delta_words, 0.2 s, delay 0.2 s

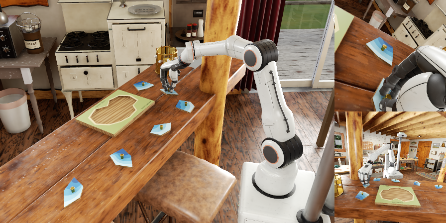R 8 864 1522, -3 100 3, -66 -4 75, 5, tips 22 53 177, 34 78 178, 9 81 178, -14 58 94, -30 56 84. Base. Camera 895, 0 55 83, 100 0 0

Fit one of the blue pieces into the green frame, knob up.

R left 4 up 14 near 3 close 5t501514496i499496498m500494497r499500493l501501493 B500500500
